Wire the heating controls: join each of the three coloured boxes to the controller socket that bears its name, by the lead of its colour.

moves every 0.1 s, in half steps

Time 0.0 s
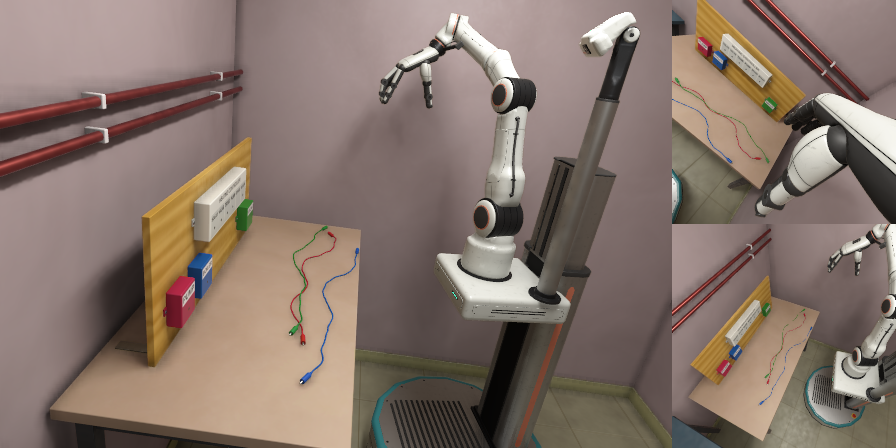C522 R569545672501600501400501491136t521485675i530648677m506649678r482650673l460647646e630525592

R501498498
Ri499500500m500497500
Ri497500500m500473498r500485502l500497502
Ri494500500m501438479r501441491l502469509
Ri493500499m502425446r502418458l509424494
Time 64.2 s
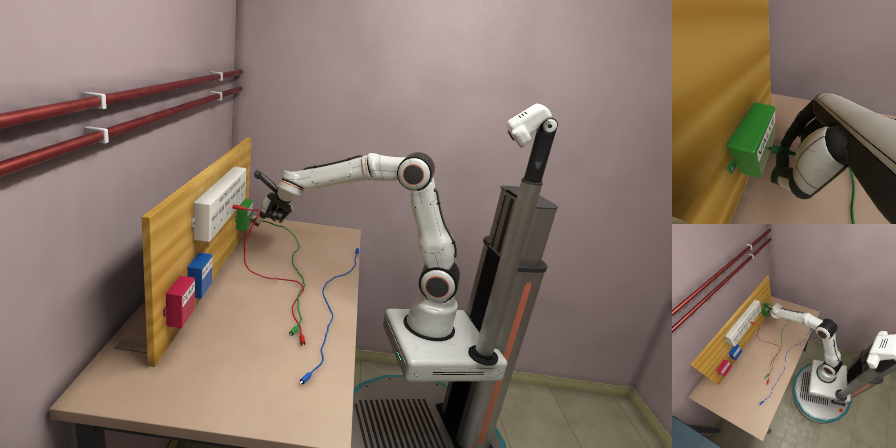C522 R444668657450586507513500599000t525551654i526579657m509564589r486561579l469560572e569586586

Rt502509497i502491496
Rt502515493i503485491m500500502r500500501l501499502
Rt504523488i505478486
R498498499t504524488i505478486m500500501l501500500
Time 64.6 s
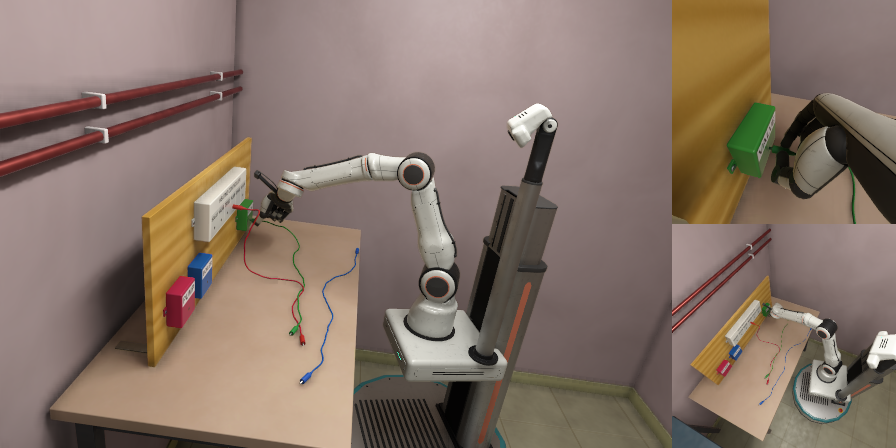C522 R444668657450586507513500599000t525551654i526578656m509564590r486561581l469559573e569586586

Rt504524487i505478486m500500499r499501499
R498498499
R496498499
hold
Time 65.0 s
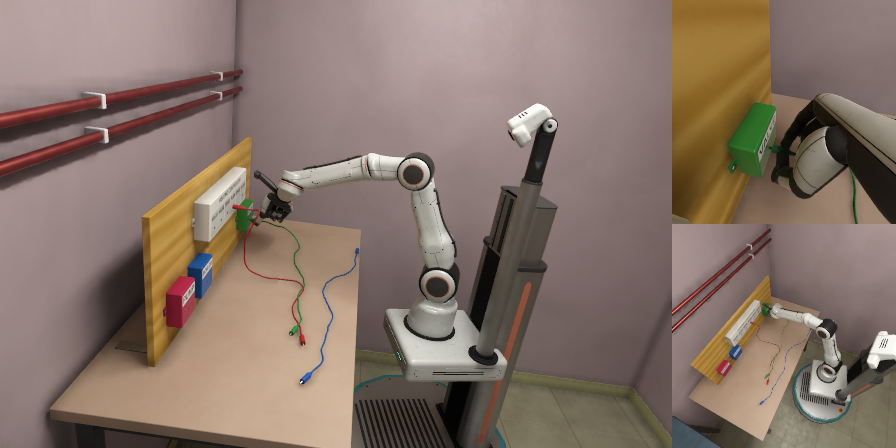C522 R444668657450586507513500599000t525551654i526578656m509564589r485561580l469559573e568586586

R494498498
R494500498
R492500499
R490500498
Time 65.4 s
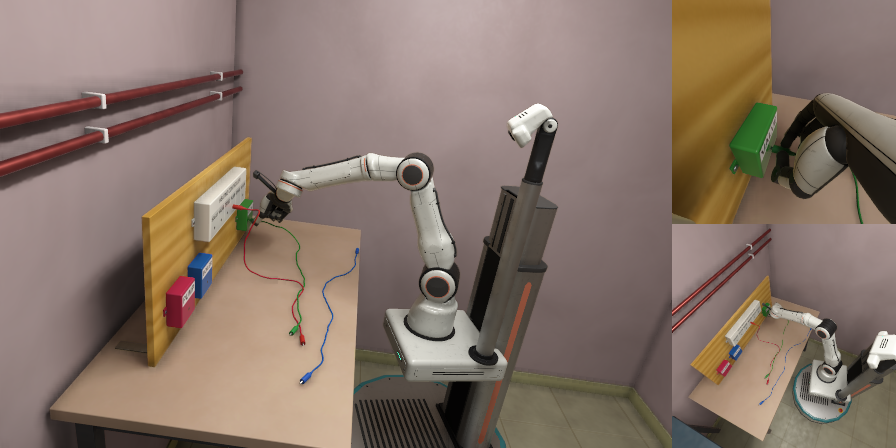C522 R443668657450586507514500599000t525551654i526578656m509564589r485561580l469559573e568586586

R488498498
R488500498
R490500498
R488500498
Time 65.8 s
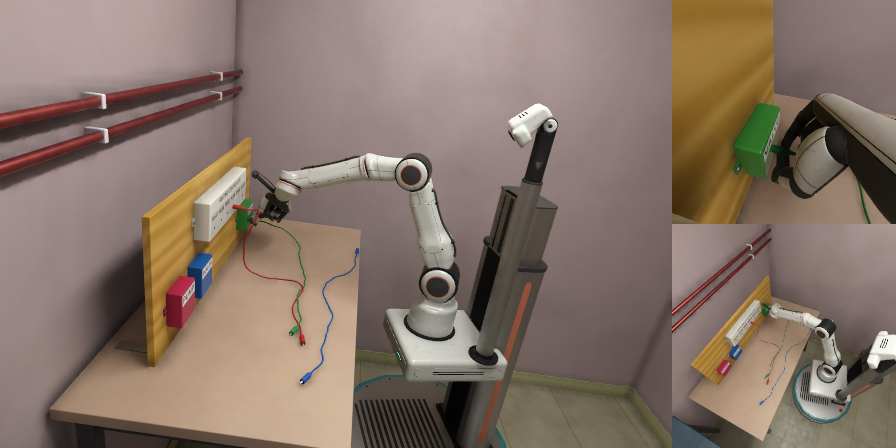C522 R442668657450586507514500599000t525552654i526579656m509564589r485561580l469559573e567587587

R484500498
hold
Rt504523488i505477486r500500499
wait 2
R490500498
R494500498
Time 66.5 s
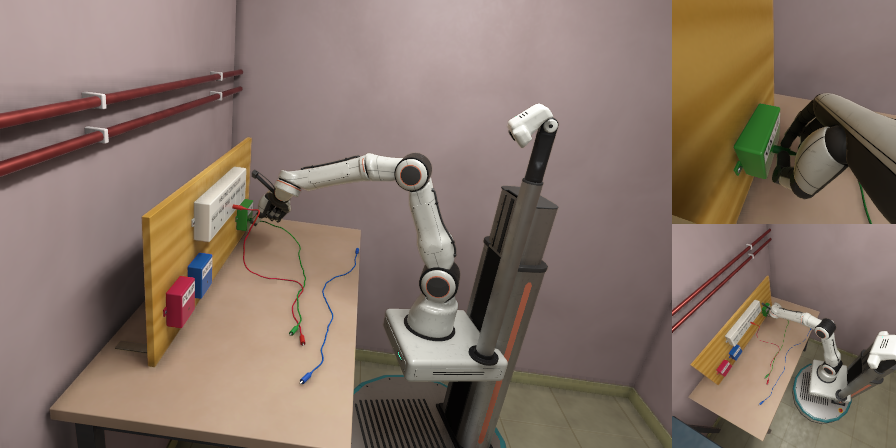C522 R442668657450586507514500599000t524552654i526579657m509564589r486561579l469559572e567587587

R499498497
R503498499
R503498499
hold
hold
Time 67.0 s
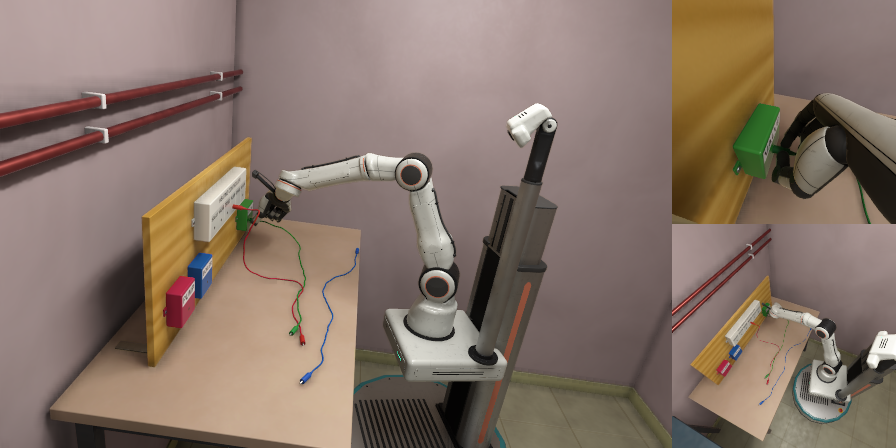C522 R442668657450586507513500599000t524552655i526578657m509564589r486561579l469559572e567587587

Rt501512494i502488493l500501500
Rt499500500i500499500l500500501
Rt500499500i500501500l500499500
Rt500498500i500501500l501500500
Rt500498499i500501499
Rt500497500i500502500
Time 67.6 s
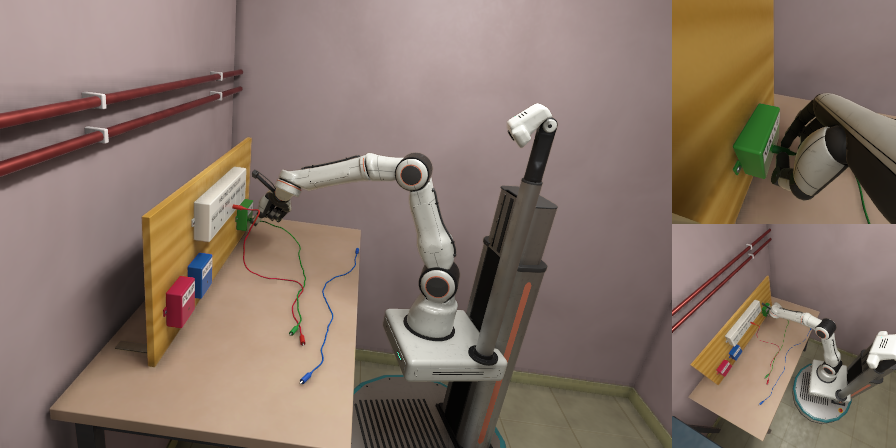C522 R442668657450586507513500599002t524549654i526581657m509564589r486561579l469560572e567587587

Rt500494500i499508499m500499506r500498505l500499502
Rt500497500i499508499m500499508l501496505
R503498499i499505500m500500508r500496506l501497508
Ri500500501m499500508r500498507l501499504
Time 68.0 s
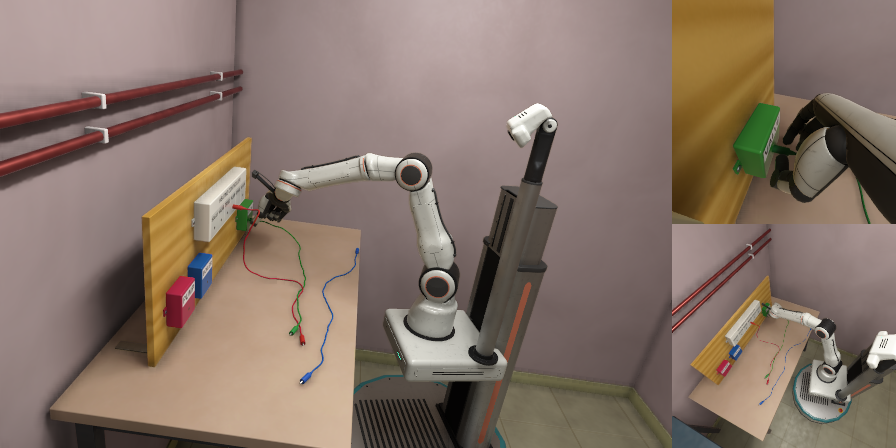C522 R442668657450586507513500599010t524545654i525589656m509563598r486557586l469556579e567587587

Rm500500503r500499506l501500502
Rm500500503r500501505l501500502
Rm500500503r500500503
Rr500500503l500500502
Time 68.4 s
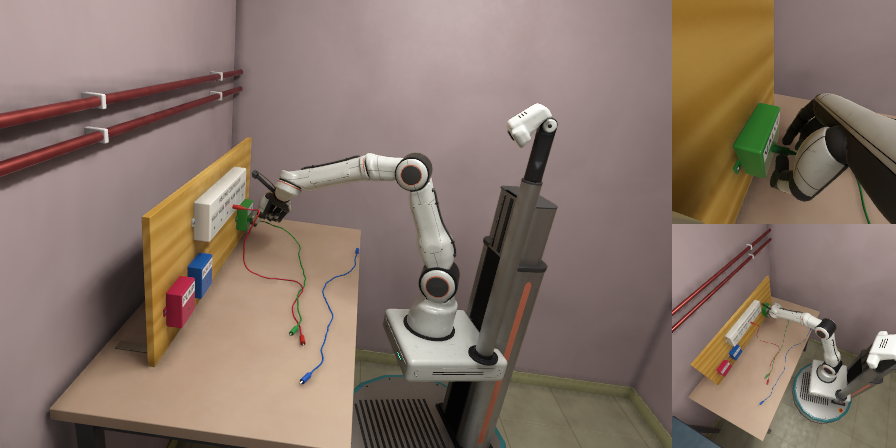C522 R442668657450586507513500599009t524545654i525588657m509562603r486557593l470556582e567587587

Rm500500503l500500503
R510488497t500497500i499503499
R526472492498498499500m500500501
R542456477494492498500l501499501
R555452454490484498500i500501500
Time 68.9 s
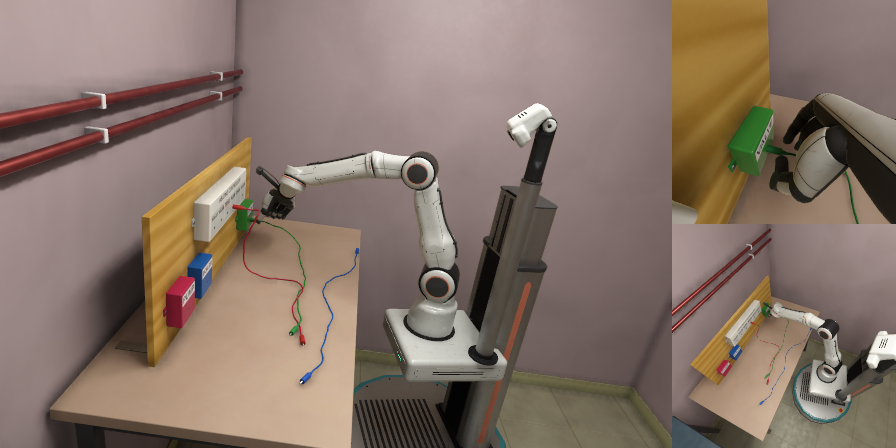C522 R447664655450587504511502599013t524543654i525591656m509562605r486557594l470556584e573584585

R556460433484478498500
R550478420480472497500
R541494415477468494500
R532504416477468494500
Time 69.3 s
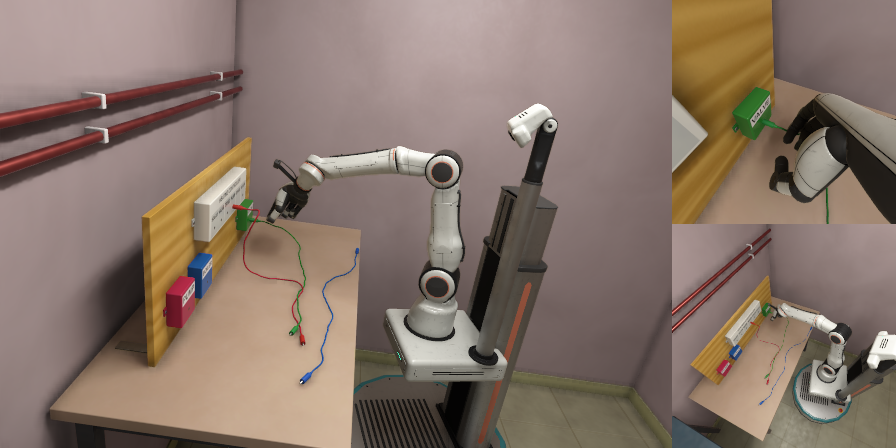C522 R458659637453587483492515599013t524542654i525591656m509562605r486557594l470555585e589580579

R529508415477468492500
R530512417479466493500
R533512420482464491500
R538512424484462490500
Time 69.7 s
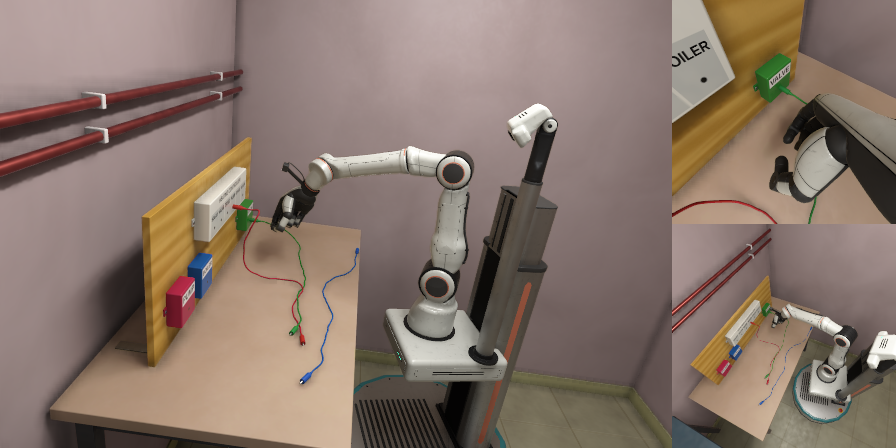C522 R465661618465585462471529591013t524542654i525591656m509562605r486557594l470555585e595579577

R538512429488462491500
R543514433491460495500
R546512438495460496500
R550512444497462497500
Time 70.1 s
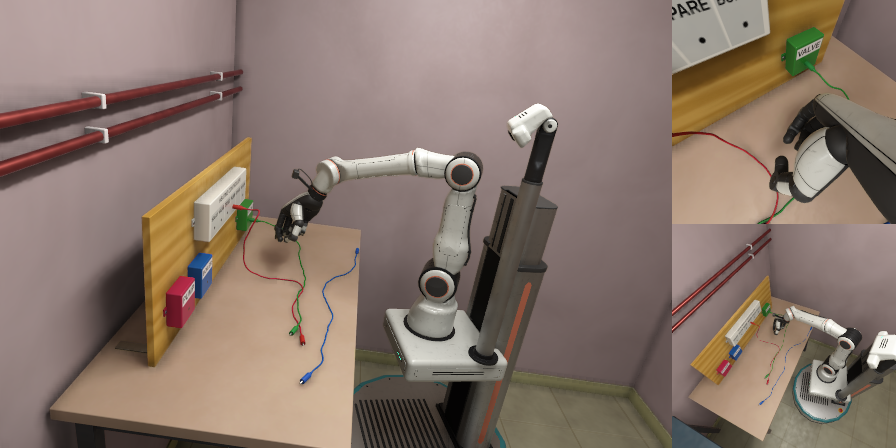C522 R474664605480584450451535580013t524542654i525591656m509562605r486557594l470555585e601579575

R551512442501460498500
R548512439502460501500
R542510430504462501500
R539510421505462504500
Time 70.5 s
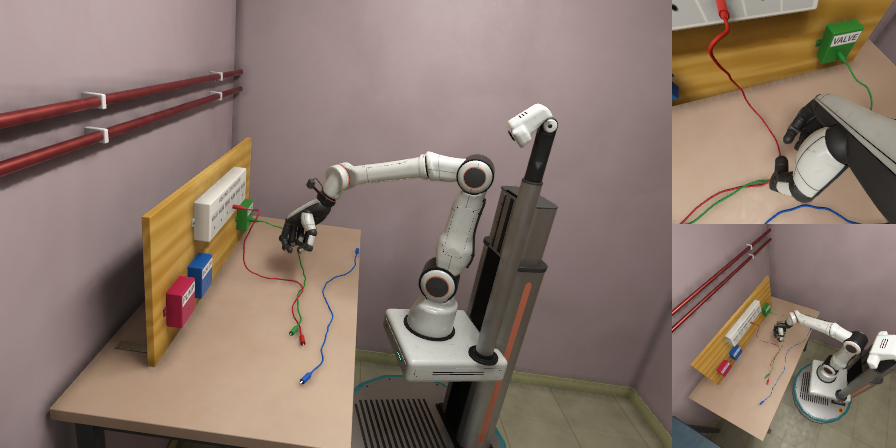C522 R486667590496586449428533561013t524542654i525591656m509562605r486557594l470555585e610580572

R533508410508464507500
R526508399509466512500
R518508392508466513500
R513508388507468515500
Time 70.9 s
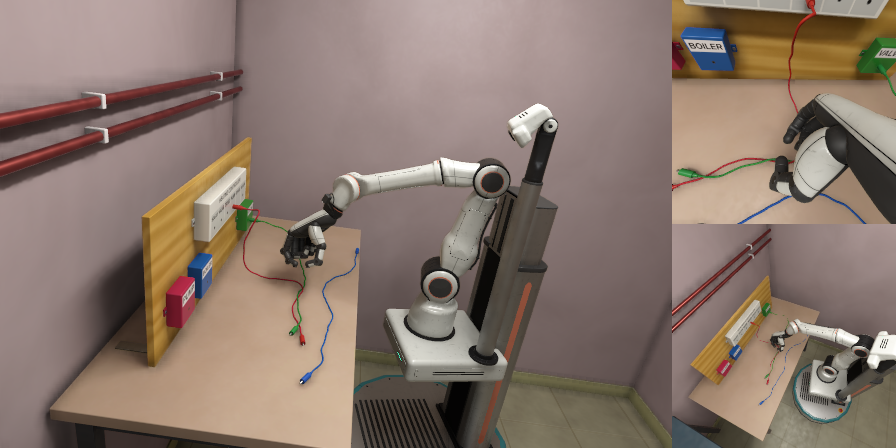C522 R491669572502589454414525545013t524542654i525591656m509562605r486557594l470555585e620582572

R507510388505472515500
R504514389505476517500
R501524392503478516500
R499536397502480513500
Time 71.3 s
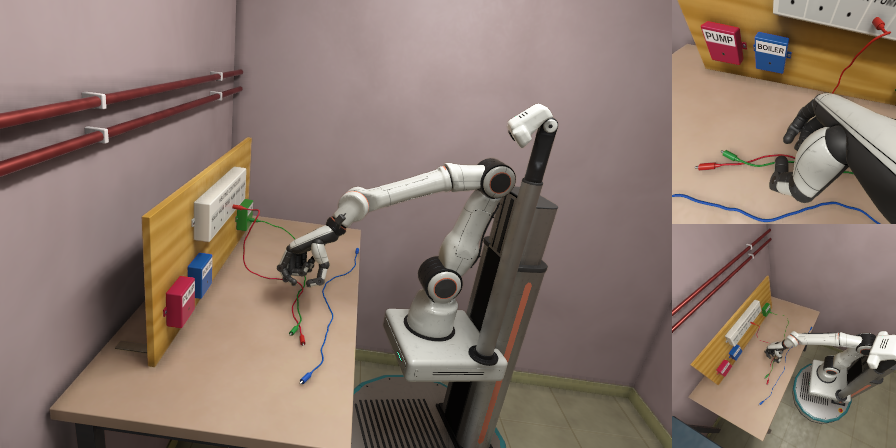C522 R493673545500592461404511525013t524542654i525591656m509562605r486557594l470555585e623582577

R495542420498486510500
R493540444497492508500
R494528470
R497514486
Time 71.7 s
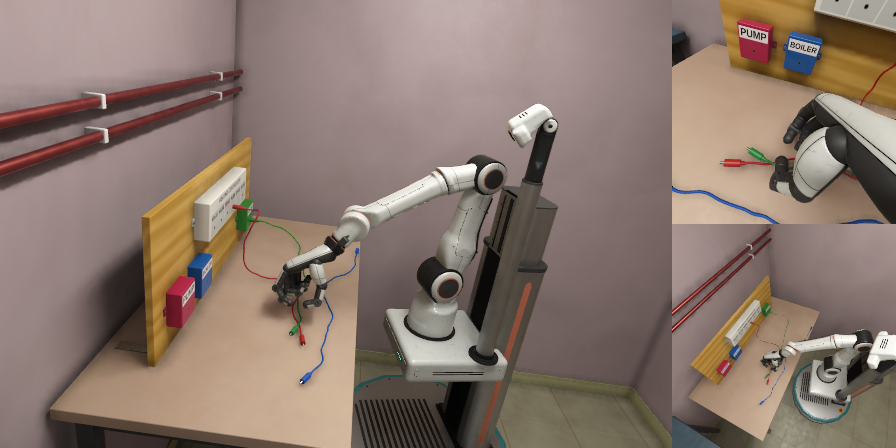C522 R491680533499592462402506517013t524542654i525591656m509562605r486557594l470555585e617581579

hold
hold
hold
hold
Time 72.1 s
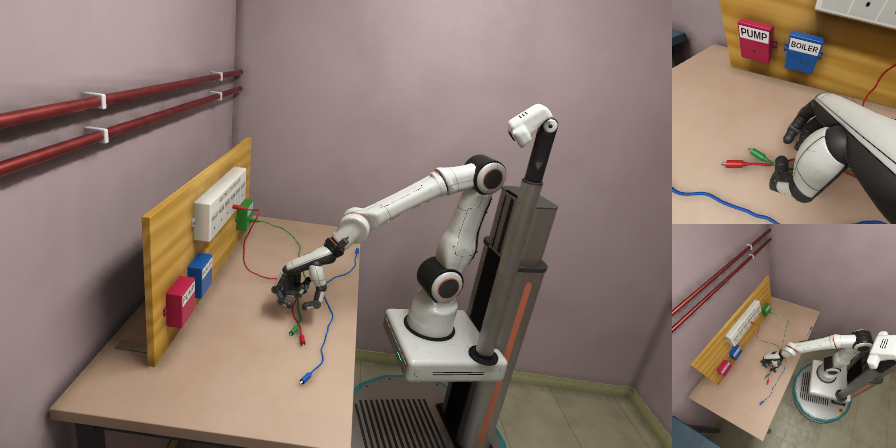C522 R491681532498592461402505518013t524542654i525591656m509562605r486557594l470555585e617581579

hold
R499500504
hold
hold
hold
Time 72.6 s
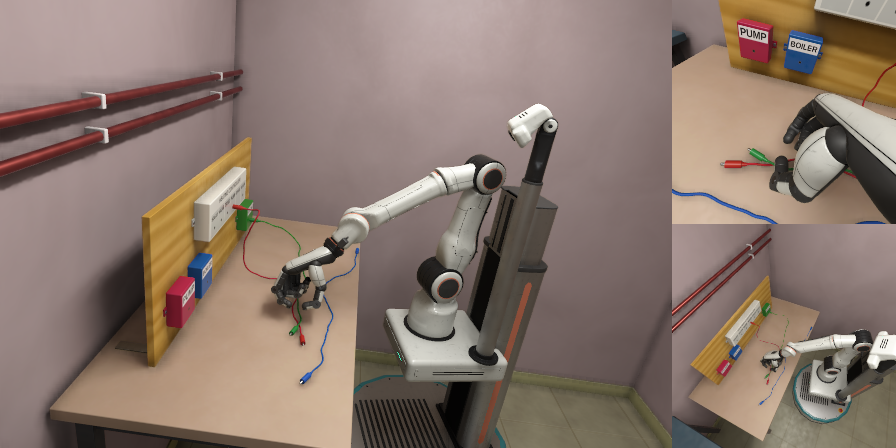C522 R491681532498592461402505518013t524542654i525591656m509562605r486557594l470555585e617581579

R500508489498506499500
R500516477496514501500
R500520470495518502500
R500520470495518502500
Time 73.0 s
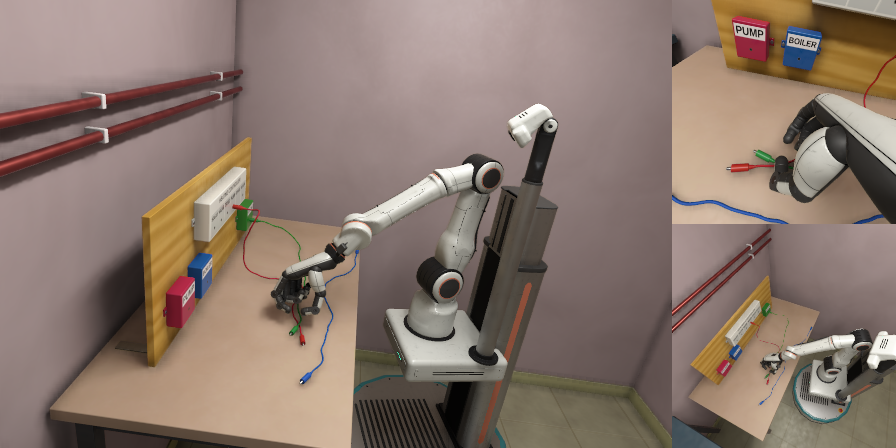C522 R490684528494591459404506526013t524542654i525591656m509562605r486557594l470555585e615581580

R500522470493516502500
R499528474493512502500
R499532480496510501500
R500526487
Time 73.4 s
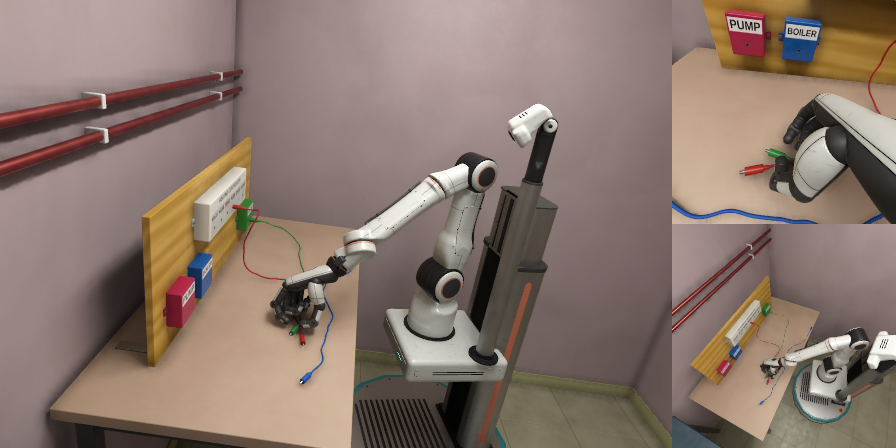C522 R490690522489589456406506535013t524542654i525591656m509562605r486557594l470555585e610580579

R501518492
hold
hold
R499502502t501499501
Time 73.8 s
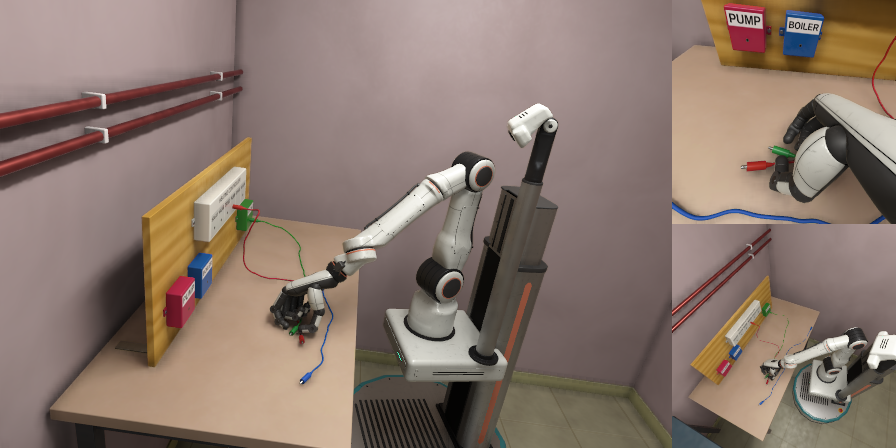C522 R490692521489589456407506536013t524543654i525591656m509562605r486557594l470555585e608580578

hold
hold
hold
Rt500498502
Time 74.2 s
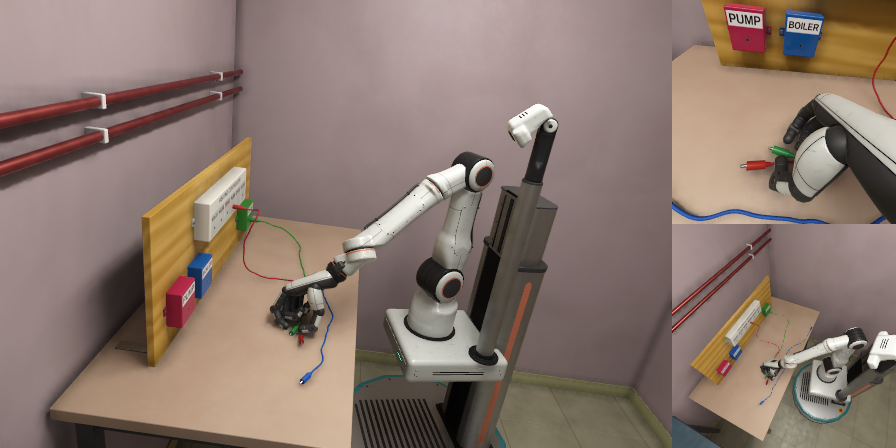C522 R490692521489589456407506535013t525542654i525591656m509562605r486557594l470555585e608580578

Rt500503501i500497501
Rt500504501i500496501
Rt500504500i501495500
Rt500503500i501495500
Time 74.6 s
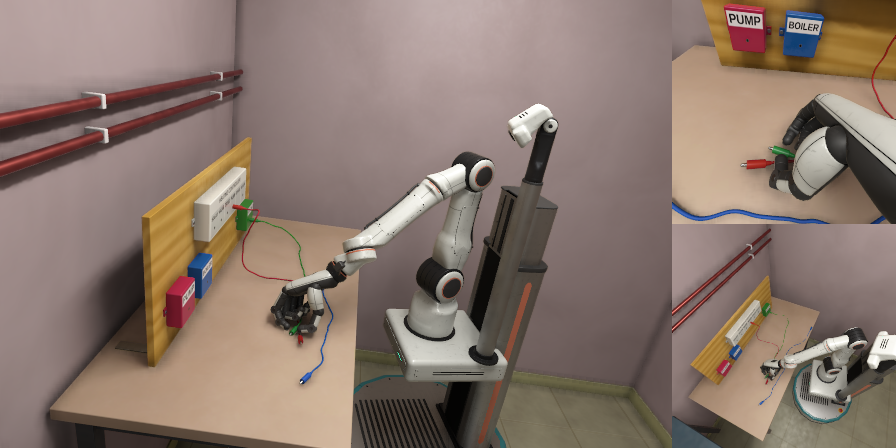C522 R490692521489589456407506536008t525545655i525587657m509562605r486557594l470555585e608580578

Rt499503500i500495500
Rt499498500i500495500
Rt499497500i500495500
Ri501495500
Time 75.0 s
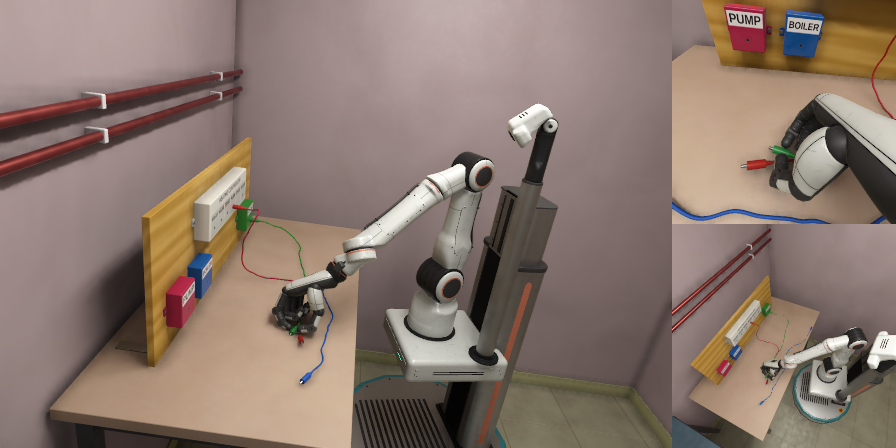C522 R490692521489589456407506536005t525546654i526582657m509562605r486557594l470555585e608580578

Ri501495500
Ri500495500
Ri500495500
Ri500495499
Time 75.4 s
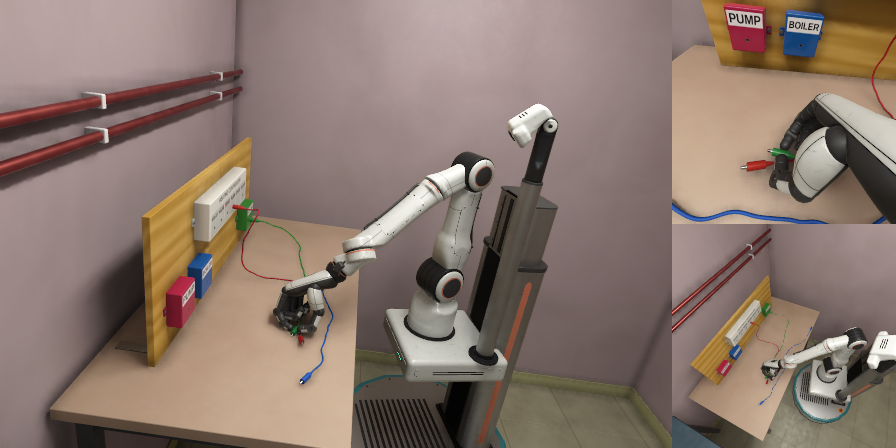C522 R489692521489589456407506536003t525545654i526576657m509562605r486557594l470555585e607580578

Rt499503501i500498499
Rt500507499i501495497m500500498r500500498l500501498
Rt500511497i502492495m500500495r500500496l501500496
Rt500512496i502490494r500500496l501501496
